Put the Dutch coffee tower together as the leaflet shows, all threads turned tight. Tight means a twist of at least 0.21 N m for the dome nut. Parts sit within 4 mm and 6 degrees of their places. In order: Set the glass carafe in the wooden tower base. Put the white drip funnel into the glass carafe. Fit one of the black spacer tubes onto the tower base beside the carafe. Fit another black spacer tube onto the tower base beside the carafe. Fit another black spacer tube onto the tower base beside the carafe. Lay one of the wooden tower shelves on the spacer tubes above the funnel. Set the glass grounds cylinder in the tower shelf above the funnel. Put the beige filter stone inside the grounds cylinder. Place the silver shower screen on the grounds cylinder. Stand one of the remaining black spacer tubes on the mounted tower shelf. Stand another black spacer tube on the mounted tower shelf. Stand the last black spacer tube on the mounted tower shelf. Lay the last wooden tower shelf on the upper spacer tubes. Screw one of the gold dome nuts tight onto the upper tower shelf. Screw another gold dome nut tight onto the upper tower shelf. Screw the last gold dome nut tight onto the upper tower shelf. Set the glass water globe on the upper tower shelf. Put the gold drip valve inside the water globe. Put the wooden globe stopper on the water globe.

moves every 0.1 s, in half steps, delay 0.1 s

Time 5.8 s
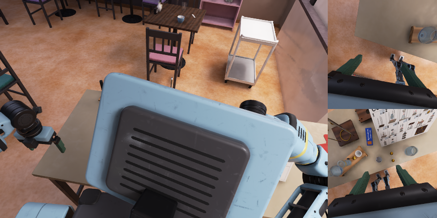C547 R567647340505598520596501470075e627628301 L395670342500600501600501494110e359612273

R500466500e492466486 L502464500e512432496
R500472500e492468482 L500472500e514434498
R500484502498500500500e492476482 L500484500498500500500e514444502
R500496504496500500500e492492490 Le514464504
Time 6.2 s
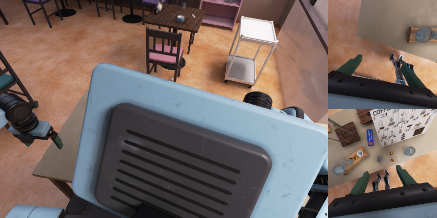C547 R567639340505598520596501470075e625621297 L395663342499600501600501494110e361597273

R500506504e496506500 L500504502498500500500
hold
hold
hold
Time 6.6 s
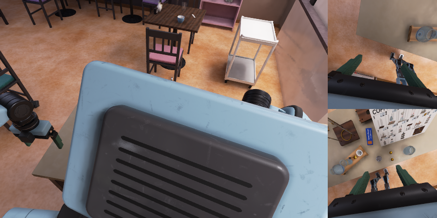C547 R567640341505598517596500470075e624621297 L395663342499600499600501494110e363592274

hold
hold
R500498500 B502503497
B505508492
